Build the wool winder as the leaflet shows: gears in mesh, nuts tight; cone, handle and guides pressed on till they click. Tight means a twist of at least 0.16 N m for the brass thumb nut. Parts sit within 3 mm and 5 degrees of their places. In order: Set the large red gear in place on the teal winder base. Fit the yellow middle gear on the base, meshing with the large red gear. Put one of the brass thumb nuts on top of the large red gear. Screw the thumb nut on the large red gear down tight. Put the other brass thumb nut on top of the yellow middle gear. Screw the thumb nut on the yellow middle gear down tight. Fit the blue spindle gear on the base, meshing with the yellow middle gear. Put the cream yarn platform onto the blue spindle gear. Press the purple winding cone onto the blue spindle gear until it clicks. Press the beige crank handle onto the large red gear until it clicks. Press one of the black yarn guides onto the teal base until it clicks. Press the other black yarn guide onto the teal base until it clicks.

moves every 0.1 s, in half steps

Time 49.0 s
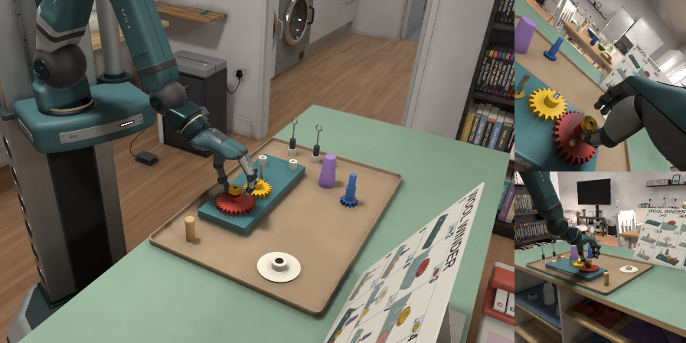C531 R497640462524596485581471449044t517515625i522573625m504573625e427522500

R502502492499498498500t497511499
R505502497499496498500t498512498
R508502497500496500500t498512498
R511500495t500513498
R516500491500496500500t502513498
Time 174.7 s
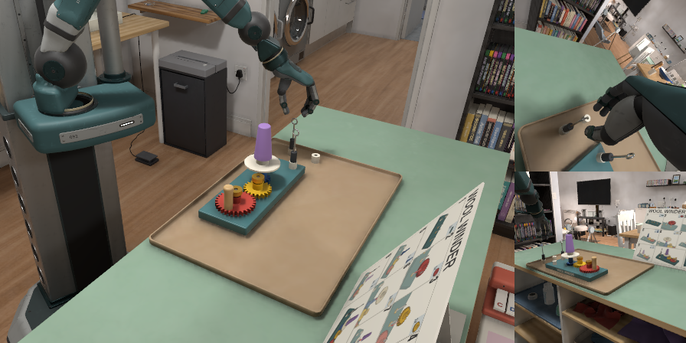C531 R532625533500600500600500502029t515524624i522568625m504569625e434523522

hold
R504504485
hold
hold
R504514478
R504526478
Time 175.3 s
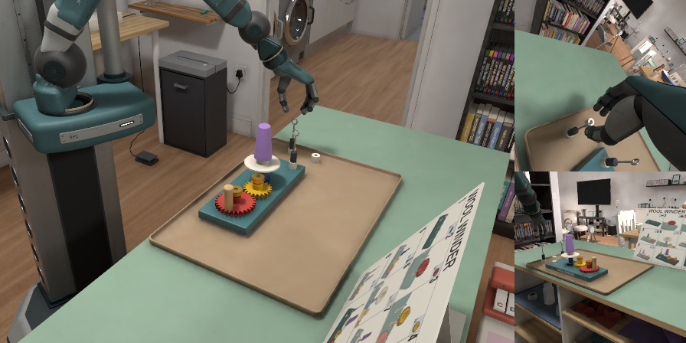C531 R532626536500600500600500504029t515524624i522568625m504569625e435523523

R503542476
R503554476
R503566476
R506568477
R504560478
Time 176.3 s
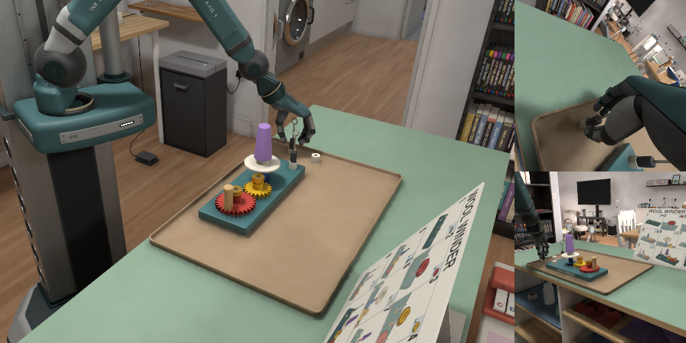C531 R532648536500600500600500504029t515524624i522568625m504569625e447532524

hold
hold
Rt500504500i499496500m500495500
hold
Rt500504500i500495500m500495500
Rt500504500i500495500m500495500
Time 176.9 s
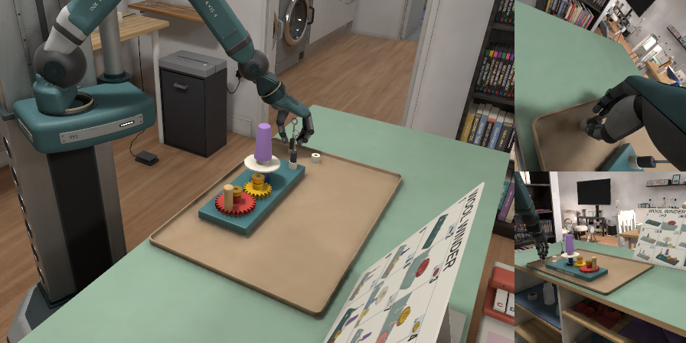C531 R532648536500600500600500504020t515528624i521564625m504564625e447532524

Ri500495500m500495500
Rt500503500i500495500m500495500
Rt500503500i500495500m500495500
Rt500504500i500495500m500495500
Ri500495500m499500500
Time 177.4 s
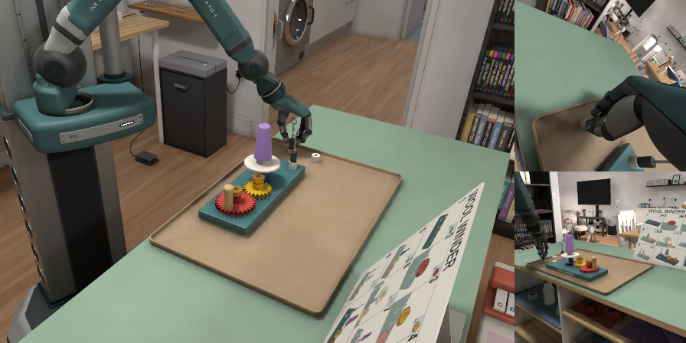C531 R532648536500600500600500504010t516532624i521556626m504558626e447532524

Rt499499500i500494500
Rt500502499i500498499m500498499
Rt500507498i500497498m501496499
hold
Rt501508498i500497499
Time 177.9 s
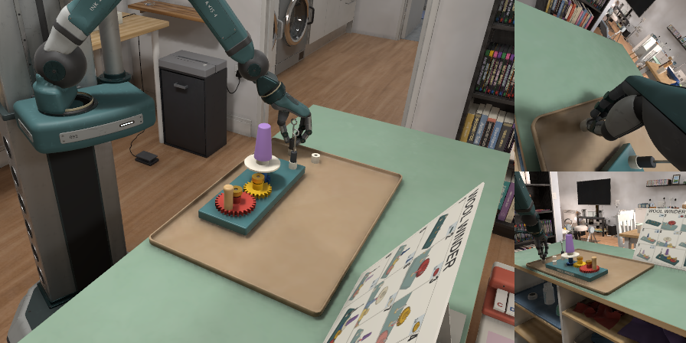C531 R532648536500600500600500504007t516533624i521554625m504558626e447532524

R503494476t501508498m500495498
R503476476t501509498i499496499
R498458472i499496498
R490446464501502502500m500494498
R474440445503506501500
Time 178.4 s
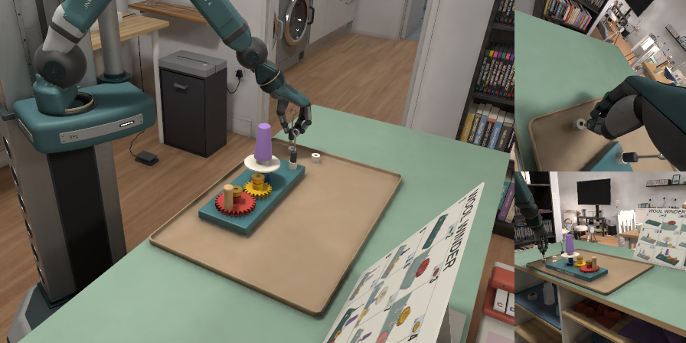C531 R531638534500600500600500503006t516534624i521553625m504558626e442528523

R459438426503510501500
R445444409501512502500
R438460399501514502500t500510497i500495499m501494497
R439486401501516502500t500511497
R447516413503514501500t500512496i499494498m501493497
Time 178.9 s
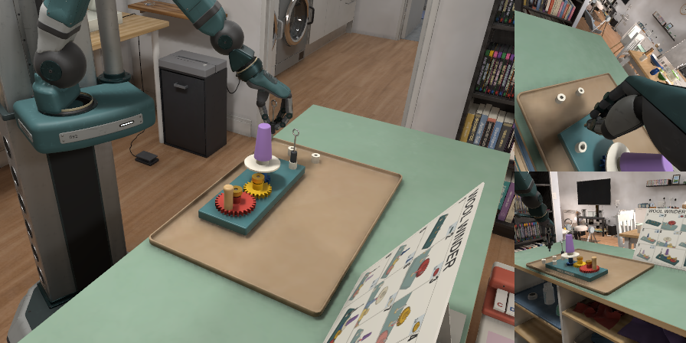C531 R516628517500600500599500490005t516535624i521553625m504557626e425519518

R463534428501510502500
R478538447501506502500
R490530464t499508498i500497499m500494497
R495518472
hold
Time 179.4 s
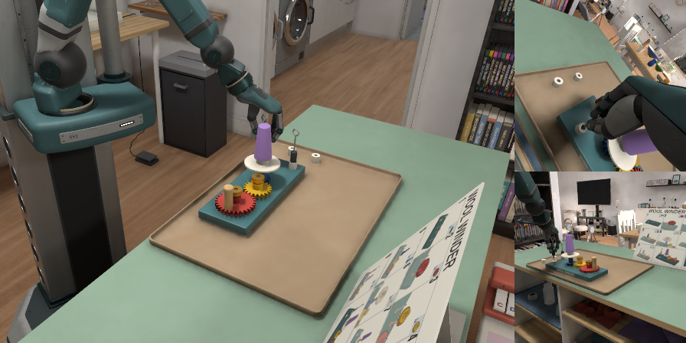C531 R512635512500600500599500485006t516534624i521553625m504557626e426519516

hold
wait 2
R500504478500498500500
R498506480500496500500
R499508481499496498500
R499508481499496498500
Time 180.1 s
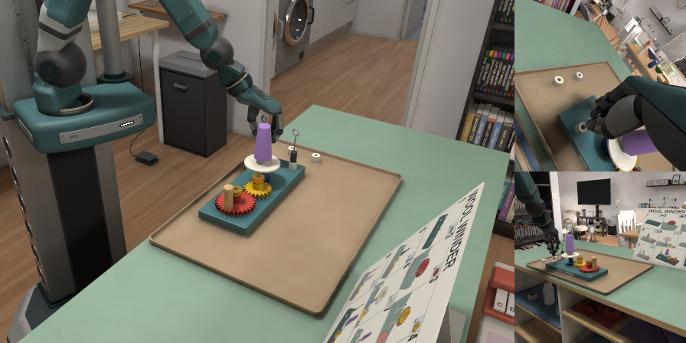C531 R512636512500600499599500487006t516534624i521553625m504557626e427519516

R499508481500494500500
R501506480498494501500
R501506480
R501506480
R499508481502498499500
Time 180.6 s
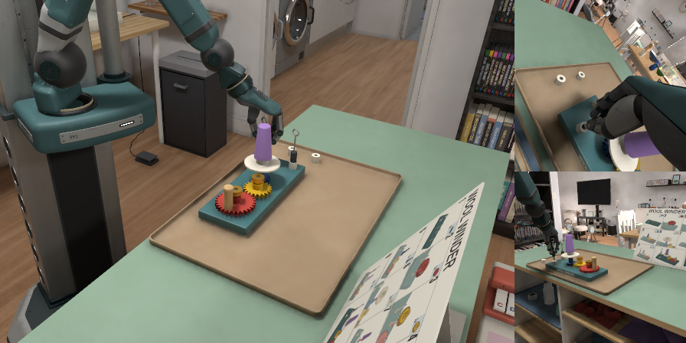C531 R512637512500600498599500490006t516534624i521553625m504557626e428520516

hold
R500508478
R500510478
R500514478
R498514480
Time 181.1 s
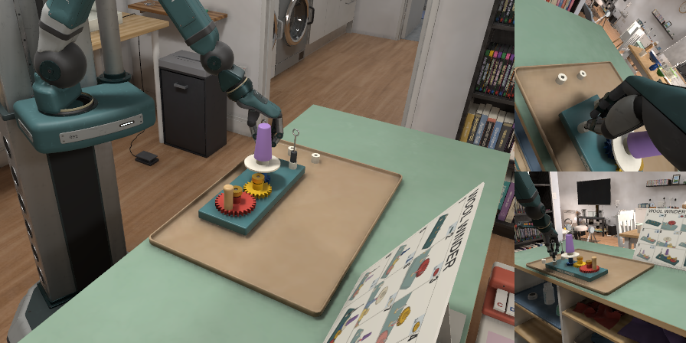C531 R512639512500600497599499490006t516534624i521553625m504557626e429520516

R500514478
R500510478
hold
hold
R499504481496488501500t499510497m501493497
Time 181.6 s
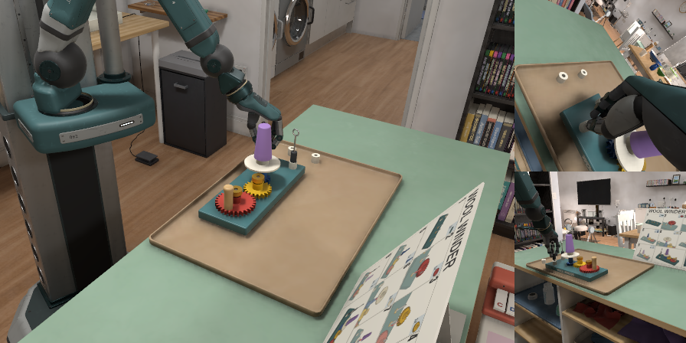C531 R512640512500600497600499490006t516534624i521553625m504557626e430521516

R498508482488480501500t500513496i500496498m501492496
R498510482486476500500i499495498
R498510482486476500500t500514495i499495498m500491496
R499512481490484500500
R501512480
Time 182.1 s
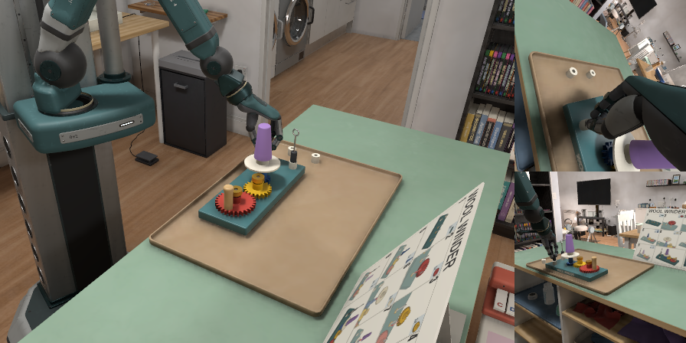C531 R512642512502599485600500507005t516535624i521553625m503557626e431521516

R500514478
R500514478i500494498m501490495
R500516478503500501500t499515495i500493498m502489495
R500520478t499517494i499492497
R500520478t499518493m501488494
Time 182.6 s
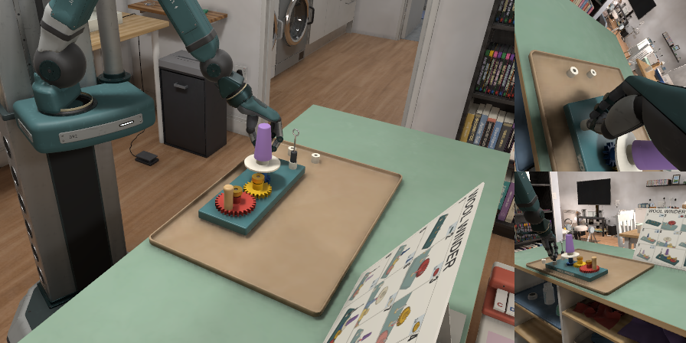C531 R512643512502599485600499507003t516536624i521550624m504557626e433522516

R498520480
R500518478i500496498
hold
hold
R499508477i499493497
R499502477t497516495
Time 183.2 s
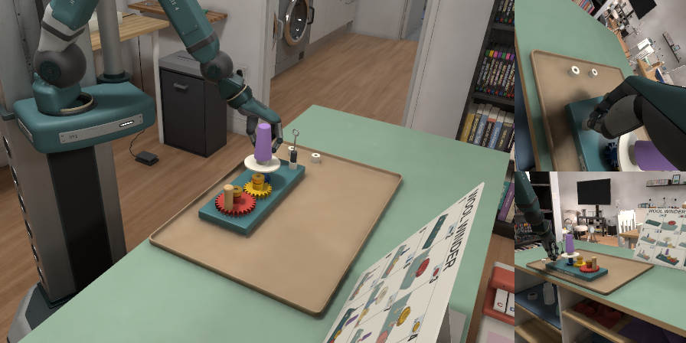C531 R512644512502599485600499507000t518537623i521548623m502556625e433522516

R499498477
R499494477
Rt496516494
hold
Rt495516493i500491496m503486494
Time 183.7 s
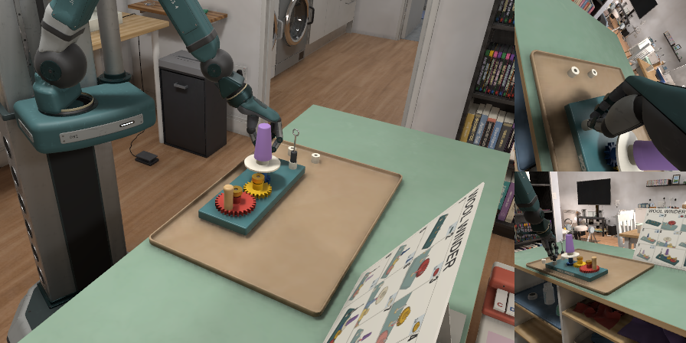C531 R512643512501599485600500507000t517538624i520549624m502557626e432522516

hold
Rt496512495i500493497m502489495
R499498477t499505499i499499499m499496498
Rt500499500i499502500m498501499
Rt500497500i499504500m498503499
Rt499495500i500505500m499504499
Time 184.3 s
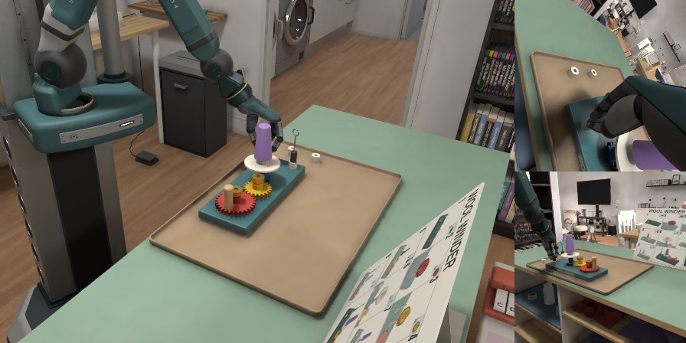C531 R512643512502599485600500507004t518536624i520550624m502560626e432522516

Rt498487500i500519501m500512499
Rt498490500i500522501m502510500
Rt498494500i501516501m502506500
Ri501504501
Ri501498501m501499500
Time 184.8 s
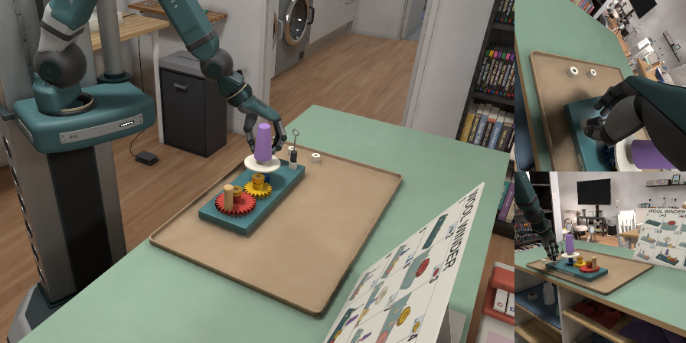C531 R512642512502599485600499507031t516525624i521572625m503570625e432522516

hold
hold
R500488478t500488500i500512500m500512500
R498468480t500484500i500516500m500517500
R494442480503500501500t500486500m500514500
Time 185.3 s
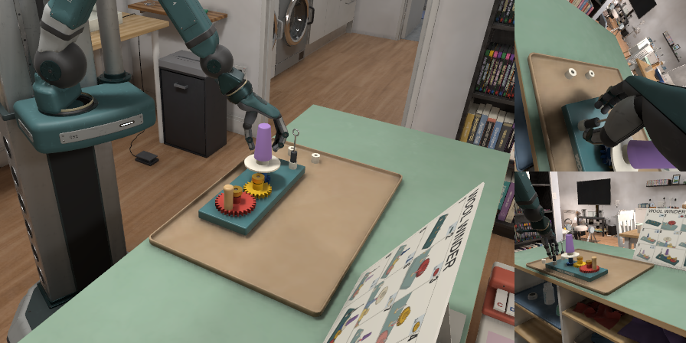C531 R512639512502599485600499507049t515516624i521579626m504579626e429520516

R488420479504502499500
R480404478507508500500
R471398479513514501500
R466398479516518501500
R463398477516520501500
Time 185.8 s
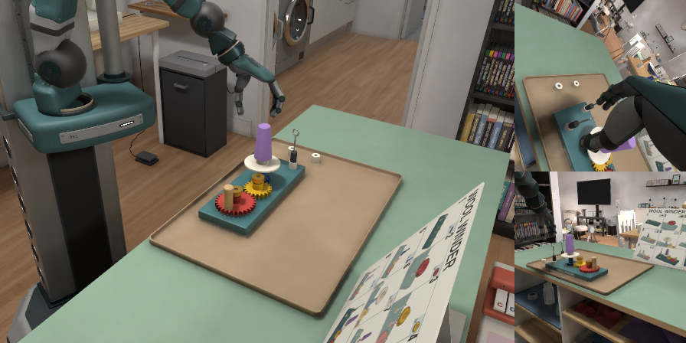C531 R506615513501600492600499497062t515508624i521585626m504585625e408514519

R458400478516518501500
R454404478513516501500
R456418479508510502500
R461434478506504501500
R468456478
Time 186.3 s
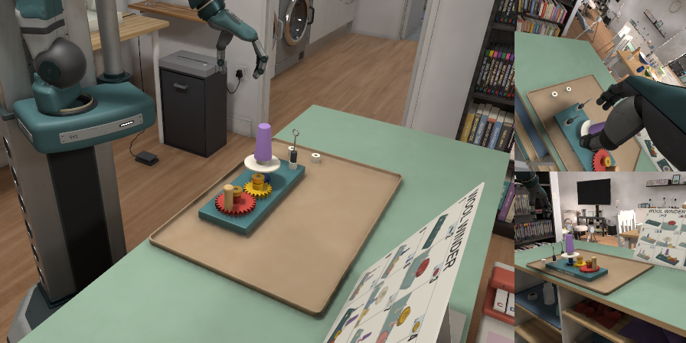C531 R495592514501600500599500486062t515508624i521585626m504586625e386513521

R474476477
R486492476
hold
hold
hold
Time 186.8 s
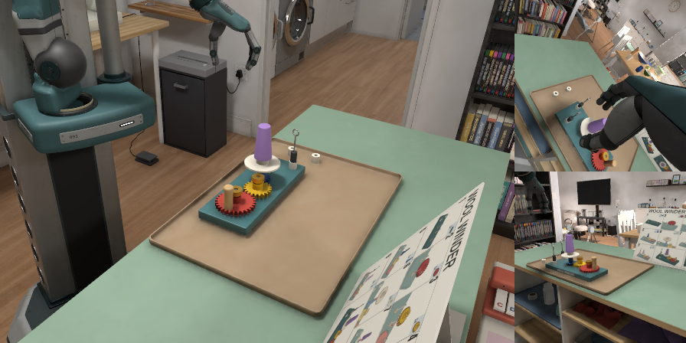C531 R492589515500600500599500485062t515508624i521585626m504586625e381513522

hold
hold
hold
hold
hold
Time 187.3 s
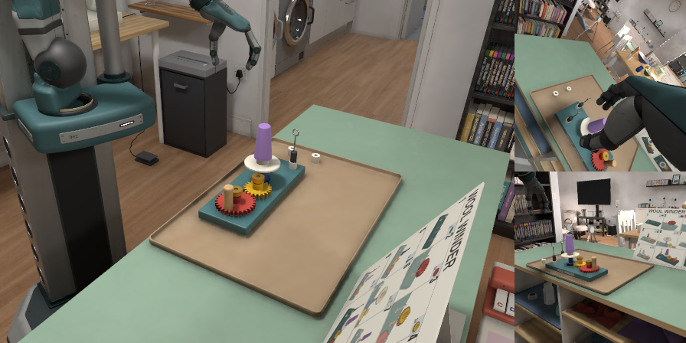C531 R492589515500600500599500485062t515508624i521585626m504586625e382513522

hold
hold
hold
hold
hold
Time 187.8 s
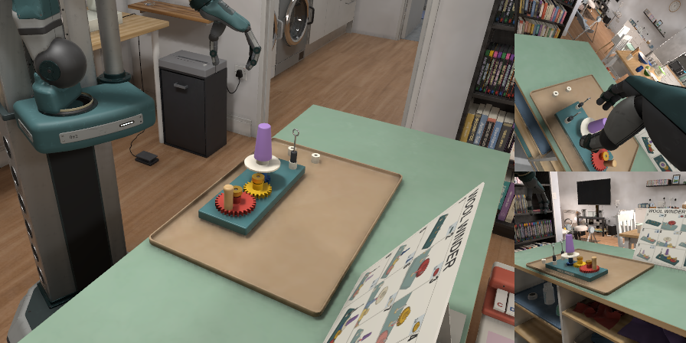C531 R492589515500600500599500485062t515508624i521585626m504586625e382513522

done
